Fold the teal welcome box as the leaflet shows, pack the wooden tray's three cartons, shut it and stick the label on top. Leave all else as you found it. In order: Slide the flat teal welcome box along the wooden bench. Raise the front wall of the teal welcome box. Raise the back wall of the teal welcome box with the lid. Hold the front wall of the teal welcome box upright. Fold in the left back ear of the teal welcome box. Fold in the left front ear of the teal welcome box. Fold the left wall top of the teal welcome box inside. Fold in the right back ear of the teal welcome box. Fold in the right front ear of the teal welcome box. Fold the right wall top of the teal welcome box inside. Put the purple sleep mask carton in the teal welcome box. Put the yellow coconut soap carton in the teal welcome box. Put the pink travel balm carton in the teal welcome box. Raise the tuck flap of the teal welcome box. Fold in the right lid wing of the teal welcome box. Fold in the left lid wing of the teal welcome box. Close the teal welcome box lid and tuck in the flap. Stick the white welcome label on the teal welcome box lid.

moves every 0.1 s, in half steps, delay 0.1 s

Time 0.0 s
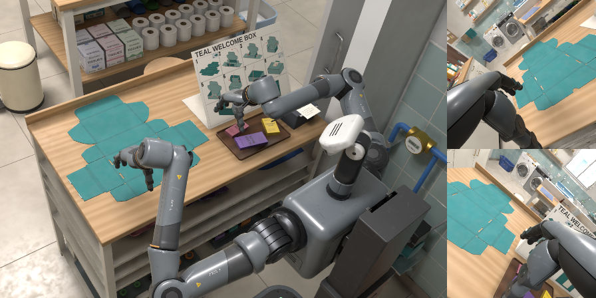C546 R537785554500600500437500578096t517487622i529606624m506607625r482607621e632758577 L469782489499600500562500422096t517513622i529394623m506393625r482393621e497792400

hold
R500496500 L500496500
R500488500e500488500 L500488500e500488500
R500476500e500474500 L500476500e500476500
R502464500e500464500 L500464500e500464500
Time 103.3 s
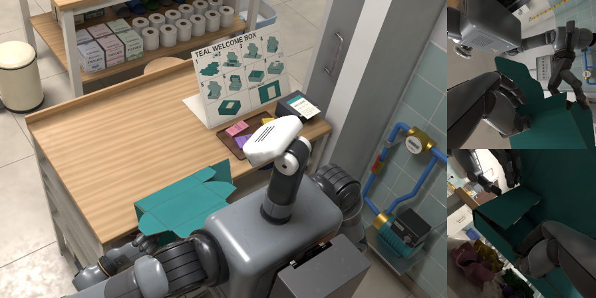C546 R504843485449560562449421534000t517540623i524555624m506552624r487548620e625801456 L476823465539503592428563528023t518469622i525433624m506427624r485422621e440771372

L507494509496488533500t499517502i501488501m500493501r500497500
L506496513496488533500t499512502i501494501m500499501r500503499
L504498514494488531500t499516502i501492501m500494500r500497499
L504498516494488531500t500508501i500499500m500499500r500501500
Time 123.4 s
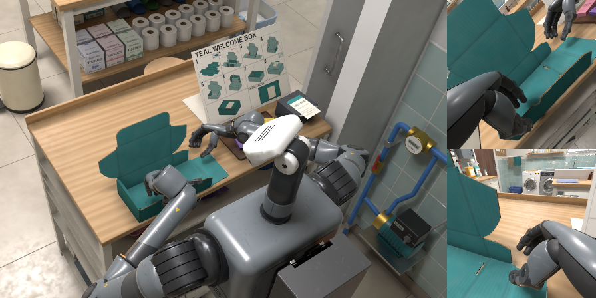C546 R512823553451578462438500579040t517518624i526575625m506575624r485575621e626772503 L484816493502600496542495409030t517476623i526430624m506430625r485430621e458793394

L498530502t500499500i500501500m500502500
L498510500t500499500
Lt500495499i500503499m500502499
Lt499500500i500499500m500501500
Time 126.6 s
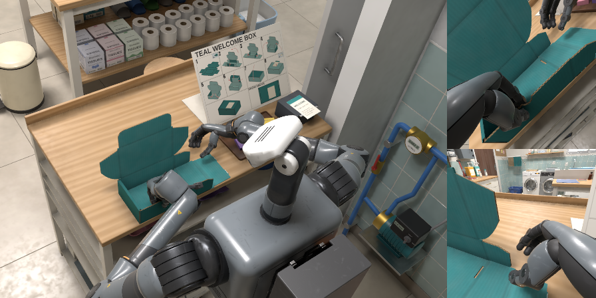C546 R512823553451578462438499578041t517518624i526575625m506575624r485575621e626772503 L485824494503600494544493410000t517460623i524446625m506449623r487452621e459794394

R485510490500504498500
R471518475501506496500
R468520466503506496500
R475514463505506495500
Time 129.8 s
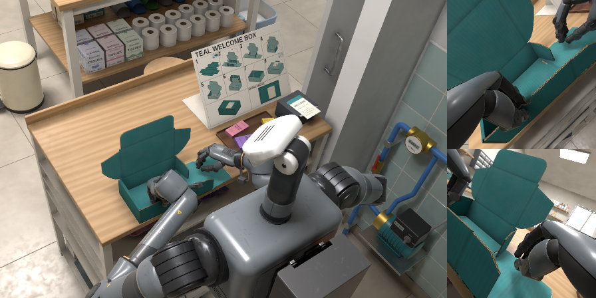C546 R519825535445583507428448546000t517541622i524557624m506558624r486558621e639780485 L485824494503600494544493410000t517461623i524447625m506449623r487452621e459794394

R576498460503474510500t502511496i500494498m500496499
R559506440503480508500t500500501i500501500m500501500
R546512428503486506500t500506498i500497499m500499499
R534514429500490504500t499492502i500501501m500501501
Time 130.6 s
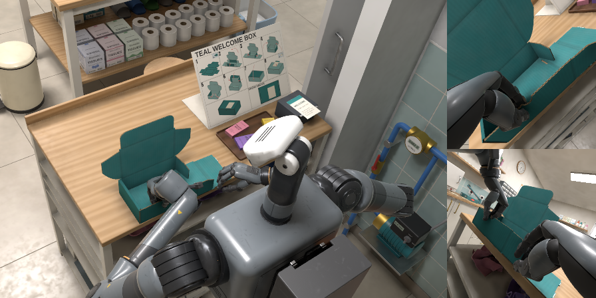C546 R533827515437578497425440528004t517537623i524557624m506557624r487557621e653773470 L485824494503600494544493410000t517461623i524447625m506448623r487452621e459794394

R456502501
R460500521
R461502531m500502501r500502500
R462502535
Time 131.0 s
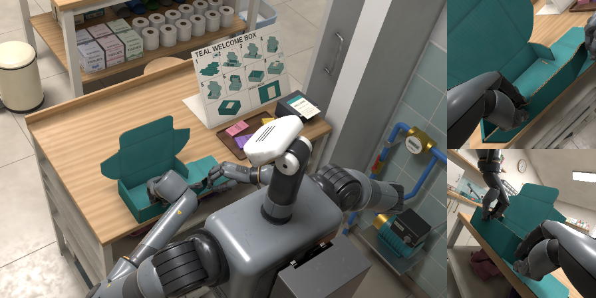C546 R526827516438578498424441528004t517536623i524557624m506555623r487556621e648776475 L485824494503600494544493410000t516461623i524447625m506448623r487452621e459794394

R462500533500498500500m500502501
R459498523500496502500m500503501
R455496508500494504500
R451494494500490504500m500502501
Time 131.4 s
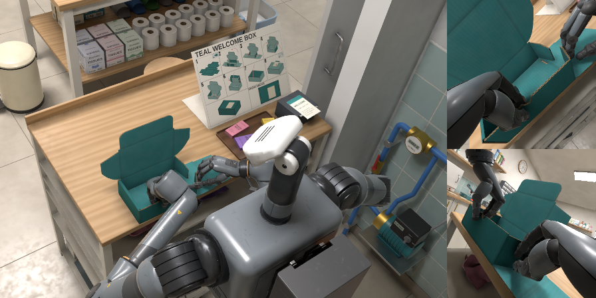C546 R516827521437578495424440526004t517536623i524556624m506558625r486558621e641779483 L485824494503600494544493410000t516461623i524447625m506448623r487452621e459794394

R454494486500480504500m500499500r500499500 Lt506465480m500506498r501507496
R460496483501472506500
R470502486497468506500i500503501
R478506489495466507500
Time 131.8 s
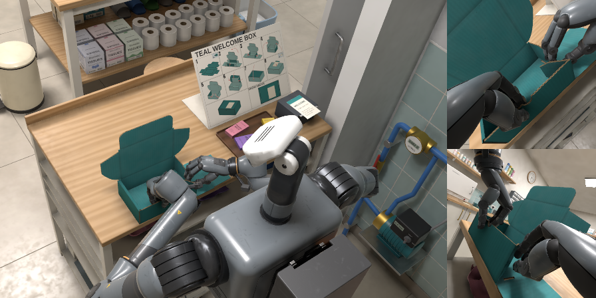C546 R507826518436575486424437513004t517536623i524556624m506557625r487556620e634779491 L485824494503600494544493410000t517461623i524447625m506449624r487452621e459794394

R480506488490466503500r500501501
R478506483488466501500i500502501
R475506477486466500500r500501500
R479506476488472499500r500501500
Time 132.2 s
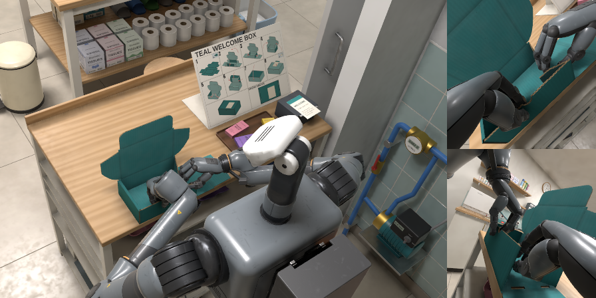C546 R503827513440572465424435498005t517536623i524558625m506557625r487557621e625776501 L485824494503600494544493410000t517461623i524447625m506449624r487452621e459794394

R495500495498494498500
R514496516508516499500
R525496525512528501500i500499500
R523496521510528501500i500499499r500499500
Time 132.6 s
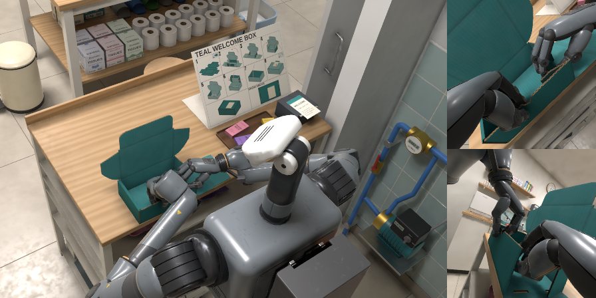C546 R502827513442572462423436497006t517536623i525559625m506557625r486558621e622775503 L485824494503600494544493410000t517461623i524447625m506449624r487452621e459794394

R514498512506518501500i500498499
Li498525486r500506497
hold
hold
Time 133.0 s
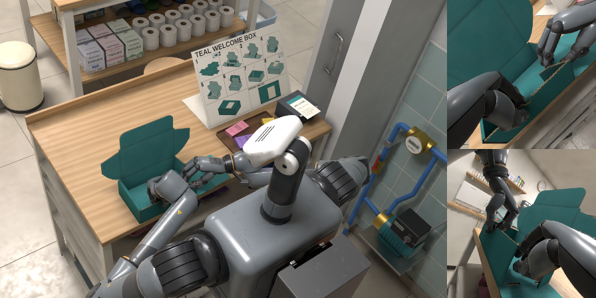C546 R505827516437573474424435504005t517536623i524558625m506557625r487557621e628777498 L485824494503600494544493410000t517461623i524447625m506449624r487452621e459794394

R506498503502514500500
R515496506506526499500
R521498507506532499500
R523498509504532500500
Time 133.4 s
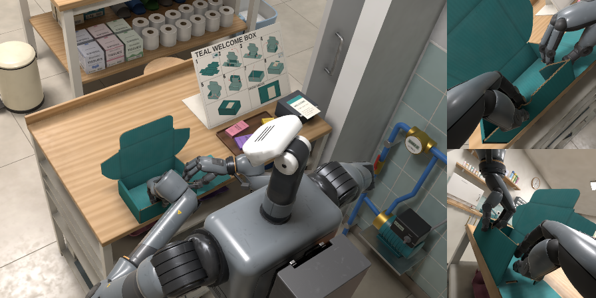C546 R507826517434574484425435511005t517536623i524557625m506557625r487557621e632778494 L485824494503600494544493410000t517461622i524447625m506449624r487452621e459794394

R529500510502526502500
R535500510503520506500
R538502511503516508500
R543502509503512512500t500497500i500503500m500503500r500503500
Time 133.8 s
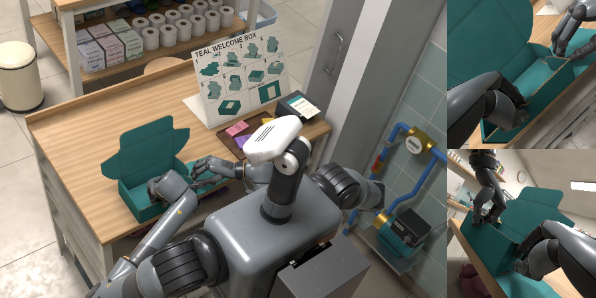C546 R514826520431572498429433524005t517536623i524557625m506557625r487557621e638783481 L485824494503600494544493410000t517461622i524447625m506449624r487452621e459794394

R561502507506514517500t500492500i501508500m500508500r499508500
R579506502511520521500t500498500i500503500m500503500r500503500
R576508493513522523500t500494500i501506500m500506500r499506500
R563510484515520524500t500498500i500502500m500502500r500502500
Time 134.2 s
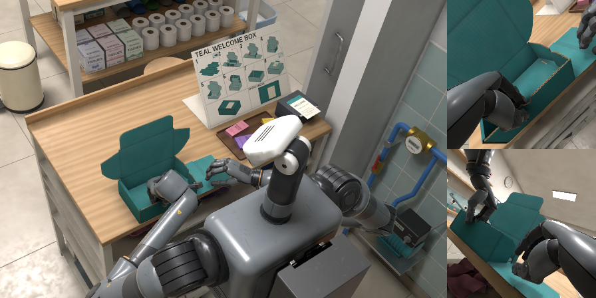C546 R527826522423563511442423528015t517532624i525562625m506562625r486562621e643787464 L485824494503600494544493410000t517461622i524447625m506449624r487452621e459794394

R550516480515520524500t500492500i501508500m500508500r499508500
R538520477515520524500t500489500i501511500m500511500r499511500e467526409
R520514485510512515500e473518443
R505506495
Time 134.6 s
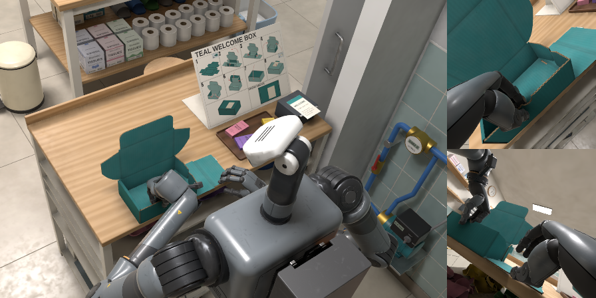C546 R537828519416548527458413526029t517525624i526569625m506570625r485570621e640792442 L485824494503600494544493410000t517461622i524447625m506449624r487452621e459794394

R500502502500500500500
hold
R500500498 L503506496
R506500485 L510502483
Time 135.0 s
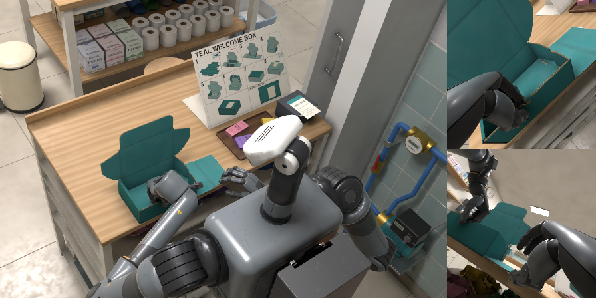C546 R538829518416546529461412525040t517519624i526575625m506575625r485575621e638793440 L485824494503600494544493410000t517461622i524447625m506449624r487452621e459794394

R517500472 L516498470
R522498465 L522498463
R522498463 L523498461
R522500463500498500500 L524498463
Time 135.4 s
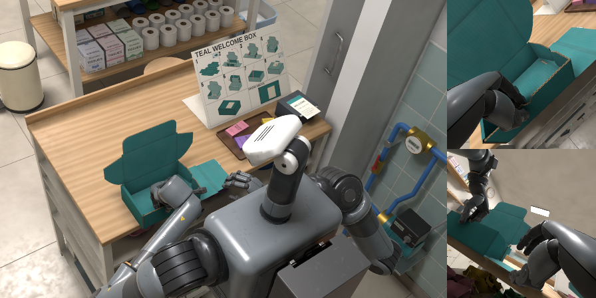C546 R541829512416546529461412525040t517519624i526575625m506575625r485575621e641791436 L489824488503600494544493410000t517461622i524447625m506449624r487452621e460795390

R520500467 L520500467
R512502480 L512500480
hold
R500500500
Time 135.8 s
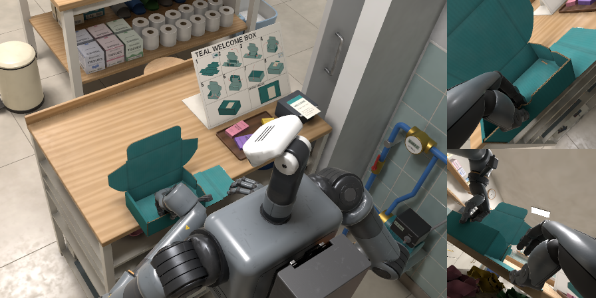C546 R545829507416546529460412525040t517519624i526575625m506575625r485575621e643788431 L492823482503600494544493410000t517461622i524447625m506449624r487452621e461796386

L500502500500498500500
hold
hold
R490488501502506502500t500497500i500502500m500502500r500503500
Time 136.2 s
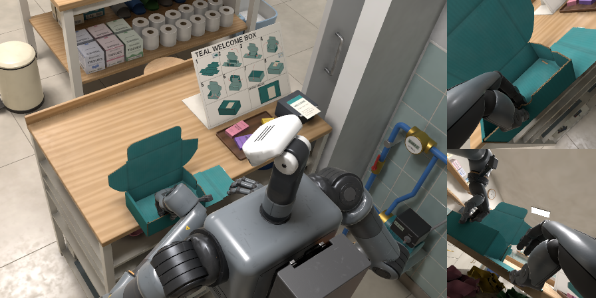C546 R545829507416546529460412525040t517519624i526575625m506575625r485575621e643787431 L492824482503600494544493411000t517461622i524447625m506449624r487452621e461796386

R478482503505514505500t500492500i501507500m500507500r499507500
R476508501507520509500
R480534500512522513500
R475532511512518513500
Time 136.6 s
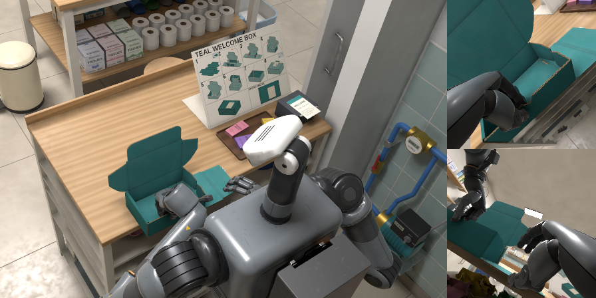C546 R541829508417540539468409525053t517512624i527581625m506581625r484581621e638790426 L492824482503600494544493411000t517461622i524447625m506449624r487452621e461796386

R469514524511514511500r500501500
R466504534509508509500
R470498536507504507500
R481476525505490507500
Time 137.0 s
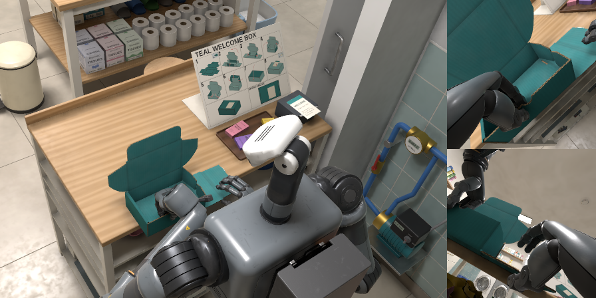C546 R534831513418530549477405520055t516511624i527582625m506582625r484582621e626798425 L492824482503600494544493411000t517461622i524447625m506449624r487452621e461796386

R495454511503478508500
R512442513496472502500
R519440520491470495500
R510434517489470491500t500502500
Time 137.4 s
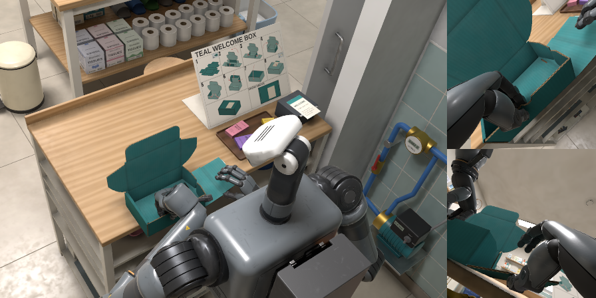C546 R534822517411528536477404517057t517509624i527582625m506582625r484583621e630798434 L492823482503600494544493411000t517461622i524447625m506449624r487452621e461796386

R495430507489470491500
R477428495487470492500t501504500
R462432483487470492500t501505500
R453450476491476493500t501506500
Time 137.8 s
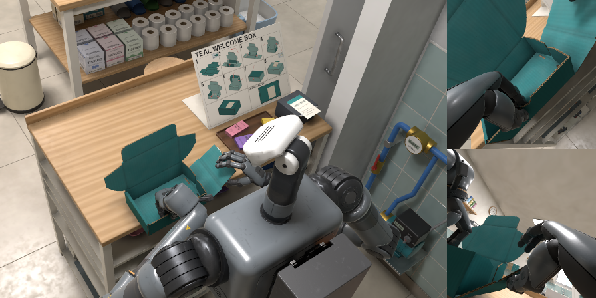C546 R533809517408535515468407519058t516508623i527582625m506582625r484583621e643790448 L492823482503600495545494411000t517461623i524447624m506449624r487453620e461796386

R450470472494480497500
R448482470494482499500t501505500
R448490470494482499500
R452496472494482499500
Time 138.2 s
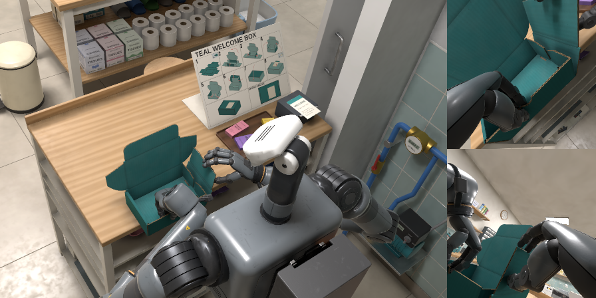C546 R522802510408539498462410519054t517512624i527582625m506582625r484583621e644788459 L492823482503600494544493411000t517461623i524447624m506449624r487453620e461796386

R463502478494482499500t501502500
R500504502498492498500t501501500 L500500500
R537504524502504498500
R555506534504510498500t502500500
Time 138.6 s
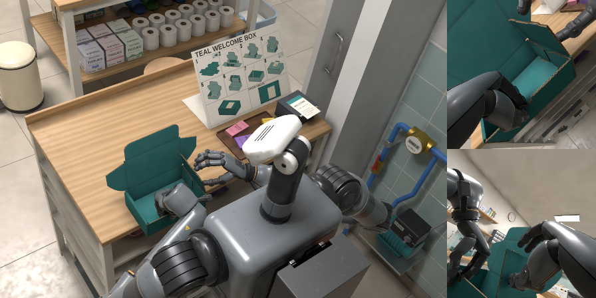C546 R517802507409540487458411517053t516513623i527582625m506582625r484583621e642788467 L492824482503600494544493411000t517461623i524447624m506449624r487453620e461796385

R559508537503512496500
R566512544503510492500t501499500
R571518552503508488500t501499500
R573530555504500481500t500498500
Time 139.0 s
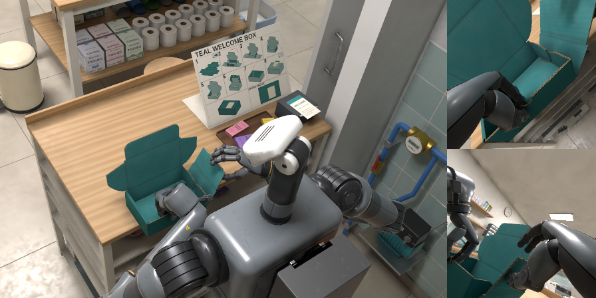C546 R531804516411545495455413518053t518513623i527582625m506582625r484583621e648782464 L492823482503600494544493411000t517461623i524447624m506449624r487453620e461796386

R567538552503494475500t499499500
R543524535502496482500t499499500
hold
R500500500
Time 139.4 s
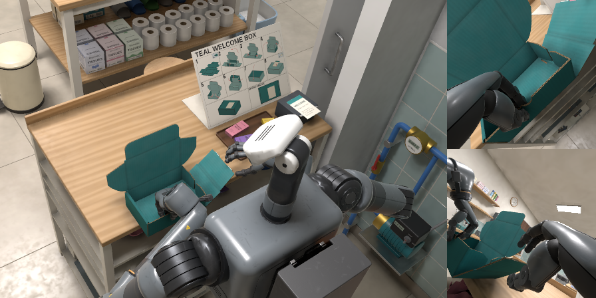C546 R543810525417556494444419516054t517512623i527582625m506582625r484583621e653773470 L492824483503600493544493411000t517461623i524447624m506449624r487453620e461796386

hold
hold
hold
R516506514503488490500t500503500i500498500m500499500r500498500 Lt507464480m500505497r500504498
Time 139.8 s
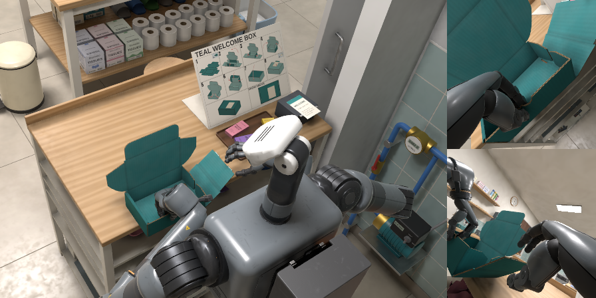C546 R542810525418556494444419516054t517511623i527582625m506582625r484583621e653773470 L492824482503600494544493411000t517461623i524447624m506449624r487453620e461796386

R530510529505476479500t500510499i500494500m500497499r500496500
R531512537507472475500t500501500i500499500m500499500
R524512535507472477500t500512499i499493500m500495500r500497500
R516512530509472477500t500499500i500499500m500498500
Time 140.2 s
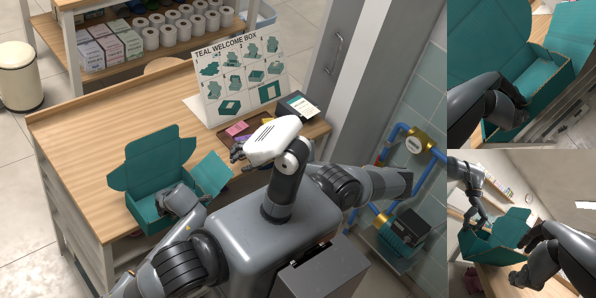C546 R548813530428567484431427502047t517516623i526579625m506581624r485579621e652765480 L492824482503600494544493411000t517461623i524447624m506449624r487453620e461796386

R507514527511472476500t500505500i500497500
R499516524513472476500t500495501i500502500m500499500
R493516521515472478500i500501500
R486518520518474480500
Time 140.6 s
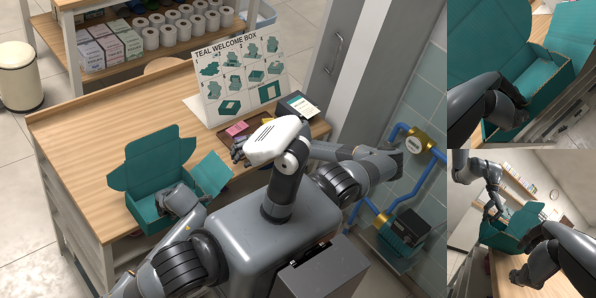C546 R550817536444580477422440481042t517519624i526577625m506578624r485578621e646760493 L492824482503600494544493411000t517461623i524447624m506449624r487453620e461796386

R478518519518474482500
R470520518518472482500
R463518513518474484500
R453504496517480488500
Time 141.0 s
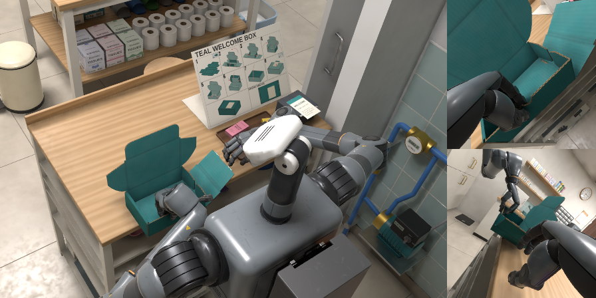C546 R545821540460589479421455458045t517516624i526577625m506577625r485578621e637760502 L492824482503600494544493411000t517461623i524447624m506449624r487453620e461796386

R446488474513486490500
R445474462511492493500
R447466462509496495500m500501500
R447458462505498495500
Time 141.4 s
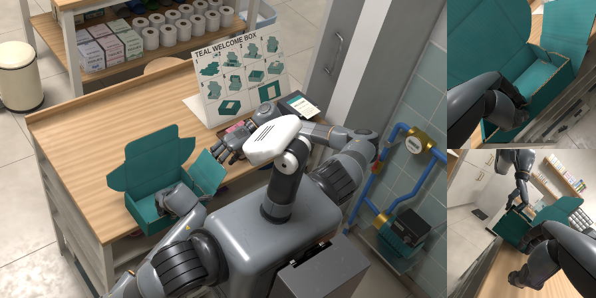C546 R534819535468594484423465447045t517516624i526577625m506577625r485578621e631758507 L492824482503600493545493411000t517461623i524447624m506449624r487453620e461796386

R445454462503500496500 Lt506464480i498525486m500504498r500503499
R445464462
R445476462498500502500
R445488462497500504500
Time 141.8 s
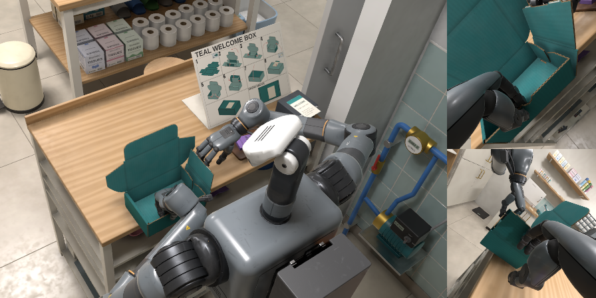C546 R523811527471595486422468445045t517516624i526577625m506578625r485578621e629755510 L492824482503600494545493411000t517461623i524447624m506449624r487453620e461796386

R447494462
R449500466
R454506467502500498500
R460514471505500493500
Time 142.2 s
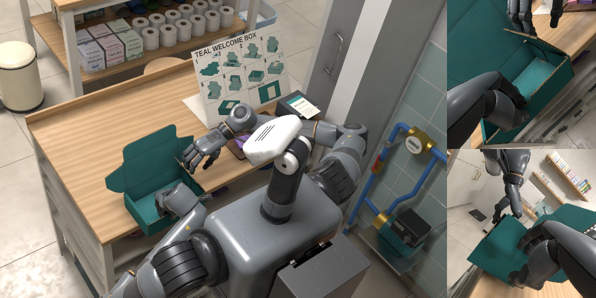C546 R512810519470594485423467446044t517516624i526575624m506576624r485578621e624758512 L492824482503600494545493411000t517461623i524447625m506449624r487453620e461796386

R467522476507500491500i500504501
R478532485509500489500i501506501
R487540492508500487500i501507501
R493542495510500485500
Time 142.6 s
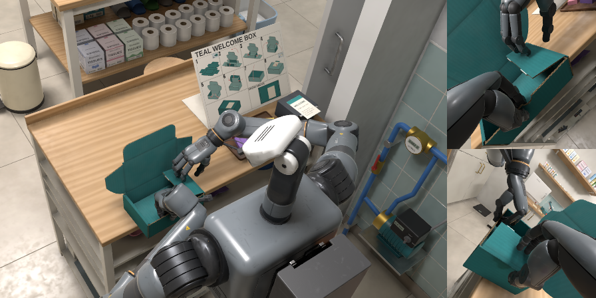C546 R506814515476596490421474444044t517516624i526574624m506578624r485578621e618758515 L492824482503600494545493411000t517461623i524446625m506449624r487453620e461796386

R498542496510500485500i500505500
R500540500510500487500i500501500
R500538500510500487500i500498500
R500538502508500487500
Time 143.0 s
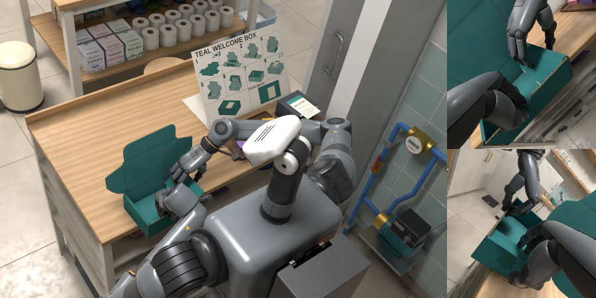C546 R505823515486599497419486443047t517516624i527580625m506578624r485578621e613758517 L492824482503600494545493411000t517461623i524446625m506449624r487453620e462796386

R502536504507500489500t500504500m500500501r500497500
R504522503t500508499i500497500m500498500r500495500
R504508503500500502500
R507500505497500506500t500506499i500495499m500496499r500499500
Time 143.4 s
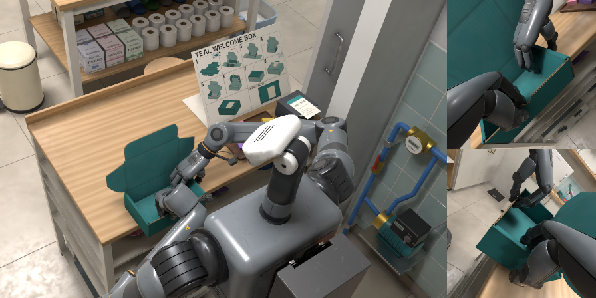C546 R506829515493600501419495442041t517521624i526578625m506578625r485575621e609758517 L492824482503600494545493411000t517461623i524447625m506449624r487453620e461796386

R507498505497500506500t500504499r500498499
R505500505497500504500i500496500m500497500
R504500503497500504500t500502500i500496500r500499500
R504500503497500504500t500502500m500497500
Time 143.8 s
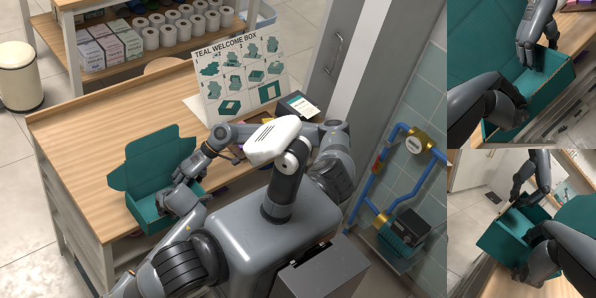C546 R507829516489599498419490442034t517525623i526576625m506576624r485574621e612760516 L492824482503600494544493411000t517461623i524447625m506448624r487452620e461796386

R504498503497502504500t500504499i500495499
R504498503t500505499i500494499m500496499r500499500
R504500503499500504500t500505499i500494499m500496499r500498500
R504500503t500505499i500494499
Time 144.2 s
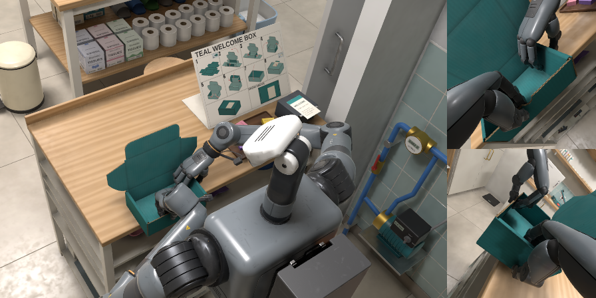C546 R508829516486599497419486443028t517529622i526573624m506573624r485573621e613761515 L492823482503600494544493411000t517461623i524447625m506448624r487452621e461796386

R504500503498500502500t500505499i500494499m500496499r500498500
R500498502498500502500t501506499i499493499r500498500
R500498502t501506499i499492499m500495500
Rt501507499i499492499r500498499
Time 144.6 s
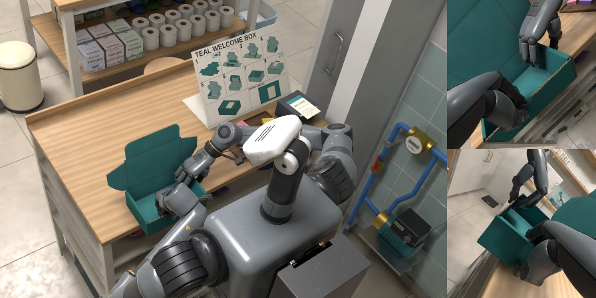C546 R508829517484599495419484443023t517532622i526571624m506571624r485571621e614762515 L492823482503600494544493411000t517461623i524447625m506448624r487452621e461796386

Rt501508498i499491498m500495499r500497499
Rt501510497i499490498m500494498
Rt501512496i499489497m500493498r500499500
Rt501513496r500499500
Ri499488497
